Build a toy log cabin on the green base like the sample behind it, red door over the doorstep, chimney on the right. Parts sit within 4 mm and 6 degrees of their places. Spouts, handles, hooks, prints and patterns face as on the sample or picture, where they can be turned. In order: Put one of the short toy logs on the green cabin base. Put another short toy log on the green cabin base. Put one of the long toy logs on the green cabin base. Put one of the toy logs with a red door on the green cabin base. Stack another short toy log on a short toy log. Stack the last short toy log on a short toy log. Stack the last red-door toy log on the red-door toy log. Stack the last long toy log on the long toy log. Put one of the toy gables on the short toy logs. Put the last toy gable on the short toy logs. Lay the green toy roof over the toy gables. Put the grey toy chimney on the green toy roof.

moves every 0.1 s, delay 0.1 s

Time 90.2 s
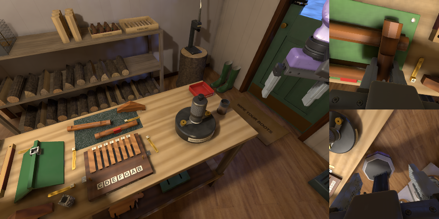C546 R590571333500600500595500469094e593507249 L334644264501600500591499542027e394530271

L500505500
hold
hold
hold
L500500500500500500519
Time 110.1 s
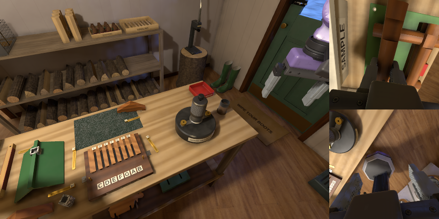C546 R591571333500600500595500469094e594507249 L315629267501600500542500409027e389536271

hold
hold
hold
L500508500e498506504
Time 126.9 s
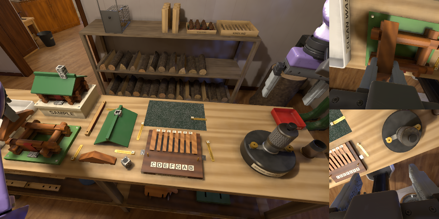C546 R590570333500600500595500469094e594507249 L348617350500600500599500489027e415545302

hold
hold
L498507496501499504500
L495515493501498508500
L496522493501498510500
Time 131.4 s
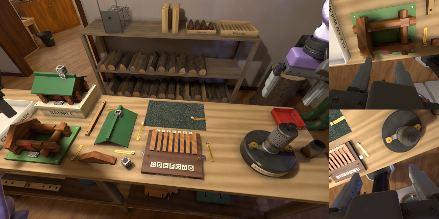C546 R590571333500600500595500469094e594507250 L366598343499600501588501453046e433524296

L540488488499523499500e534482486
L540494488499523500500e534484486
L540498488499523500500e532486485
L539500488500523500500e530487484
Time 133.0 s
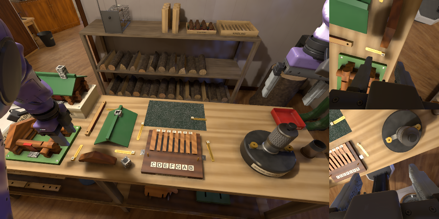C546 R590571333500600500595500469094e594507250 L421620327499600500496500400046e463511277

L512518496500507500500
L505507498
hold
hold
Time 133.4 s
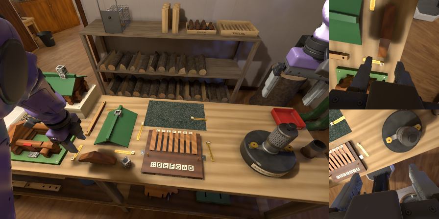C546 R590571333500600500595500469094e594507249 L424625325499600500490500400046e463512278

hold
L508510500500500500491
L516522500e495504508
L522535499500499500500
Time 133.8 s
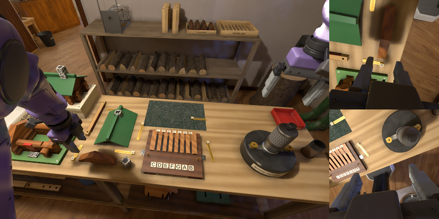C546 R590571333500600500595500469094e594507250 L426628326499600500490500400037e462512279

L522540499
L515540499
L508536499500500499500
L502528500
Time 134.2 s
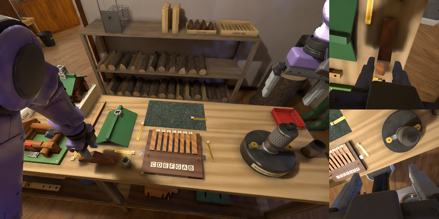C546 R590570333500600500595500469094e594507249 L432642325500600500491500400037e459517287

L500521500
L499511500
L500505499
hold
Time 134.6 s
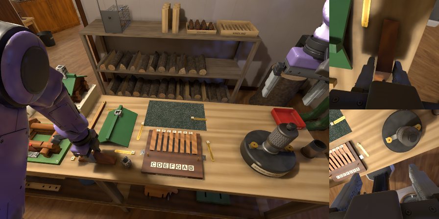C546 R590570333500600500595500469094e594507249 L432647325500600500491500400037e456520291

L501500499500500500481
hold
L500500500
hold
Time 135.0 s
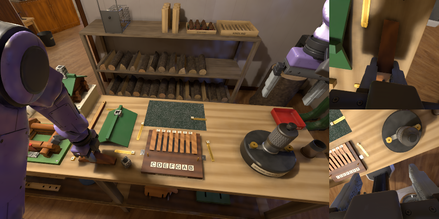C546 R590570333500600500595500469094e594507249 L432647325500600500491500400027e456520291

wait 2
L500485500e509493490
L499470500e515486479
L496452502500497500500
L493445502500493500500
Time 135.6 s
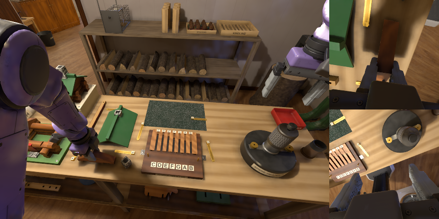C547 R590571333500600500595500469094e594507249 L432641325500600500491500400027e461516285

L486452505500487500500
L479467508500482500500
L474482511499478500500
L473491512500477500500e498506511
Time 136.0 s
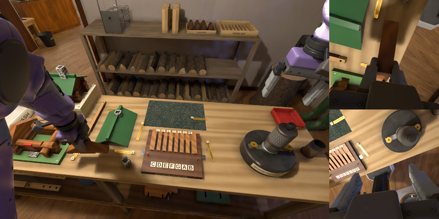C546 R590570333500600500595500469094e594507250 L427625328500600500508500400027e462512279

L474495511500477500500
L475495510500477501500
L475495509500477501500
L474495510500477501500
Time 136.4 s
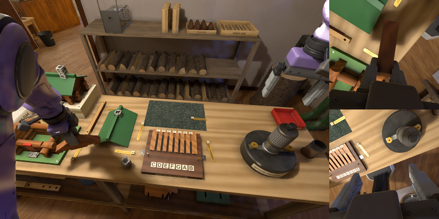C546 R590571333500600500595500469094e594507249 L416623332500600500540500408027e460515284

L474496511500477500500
L474496511500477500500
L474496511500477500500e491509513
L474495510500477500500e492510513
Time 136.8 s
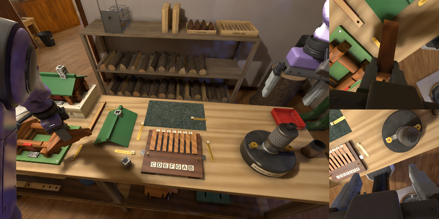C546 R590571333500600500595500469094e594507249 L408622335500600500562499421027e456518288

L474495510500477500500
L474495510501477501500
L474496510500477501500
L474496510500478501500
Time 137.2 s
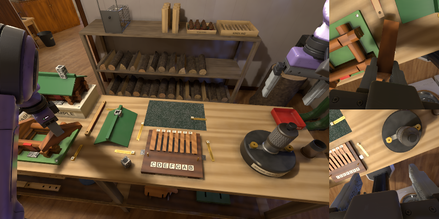C546 R590570333500600500595500469094e594507249 L398620339500600500582500442027e452521293

L475495510500478500500
L475495510501477500500
L475495510501477500500
L475496510500478500500e486512511
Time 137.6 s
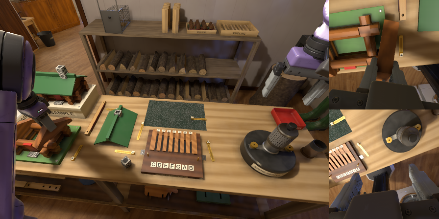C546 R590570333500600500595500469094e594507249 L389618342500600500595500468027e446524296

L479496509500482500500
L484497506500486500500
L491498503500492500500
L496499501
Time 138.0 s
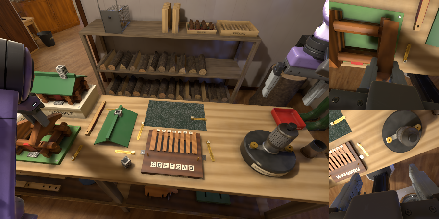C546 R590570333500600500595500469094e594507249 L382617345500600500599500489027e443527299

hold
hold
hold
L500508500500500497500
L499516500499500493500
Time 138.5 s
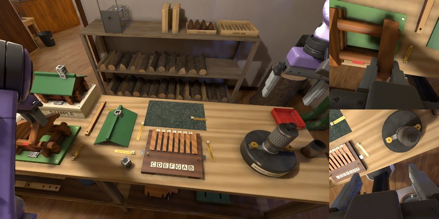C546 R590570333500600500595500469094e594507249 L381618345501600500600499491027e441527299

L498523500499500490500
L498523500499500490500
L498519500500500492500
L499513500
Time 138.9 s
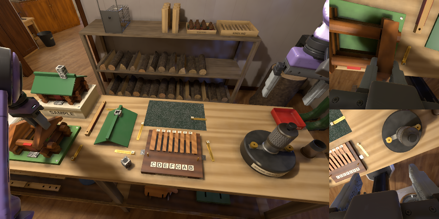C546 R591570333500600500595500469094e594507249 L381626345513599498599487491027e433531301

L500507499500500498500
L501504499
L500501500
L498501500
